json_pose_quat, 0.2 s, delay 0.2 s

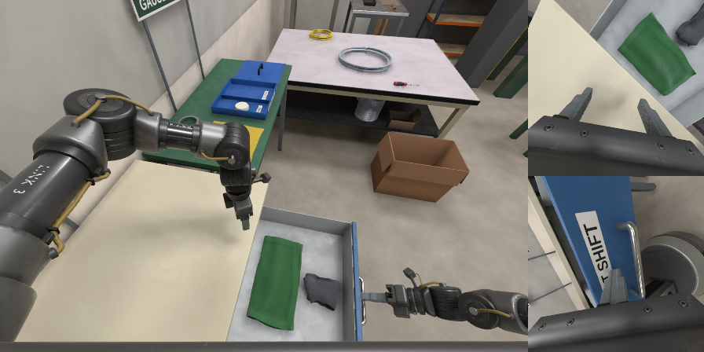R 276 -325 769, 17 80 -57, -12 -55 -82, 0. L 477 68 943, 0 0 -100, -96 -29 0, 81. Base. Head 0 50. Camera 127 0 1548, 64 0 -77, 0 -100 0
{"right": {"position": [0.276, -0.325, 0.769], "rotation": [0.462, -0.880, 0.096, -0.048], "gripper": 0.000}, "left": {"position": [0.477, 0.068, 0.943], "rotation": [0.001, -0.804, 0.594, 0.001], "gripper": 0.081}, "base": [0.000, 0.000, 0.000], "head": [-0.001, 0.872]}

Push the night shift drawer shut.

{"right": {"position": [0.282, -0.301, 0.768], "rotation": [0.460, -0.881, 0.097, -0.048]}, "left": {"position": [0.476, 0.068, 0.943]}}
